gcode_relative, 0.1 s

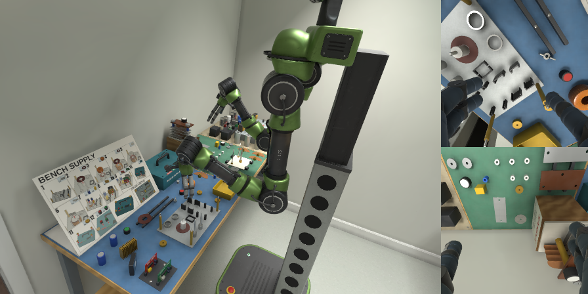R 534 -265 1063, 37 -3 -93, -6 100 -6, 126, tips 0 -75 146, 12 74 147, -12 74 147. L 389 245 921, -3 -2 -100, 72 -70 0, 77, tips 0 48 146, 12 -46 147, -12 -46 146. Base. Camera -70 938 1556, 37 -81 -46, -88 -46 9

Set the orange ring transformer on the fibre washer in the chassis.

T2 G91 G1 X10.6 Y-18.9 Z0.1 A0.0 B-0.3 C0.0 S74.0
T2 M100 (thumb) 0.0 -4.4 -0.5
T2 M100 (index) 0.0 2.8 0.0
T2 M100 (middle) 0.0 3.2 0.0
